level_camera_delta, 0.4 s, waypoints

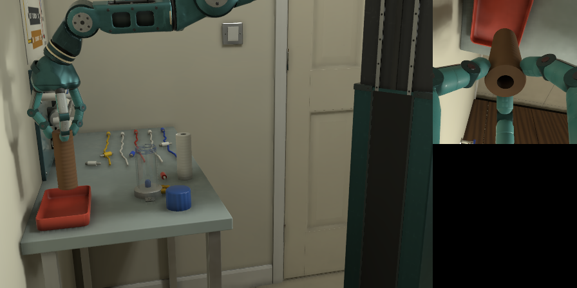R -334 234 974, 0 100 0, 100 0 -6, 35, tips 0 -25 152, 23 13 152, -22 13 152. Base. Camera 440, -1 27 96, 100 2 0

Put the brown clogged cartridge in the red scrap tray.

R500540500500500500485t500512495i483491493m517490492 B500500500
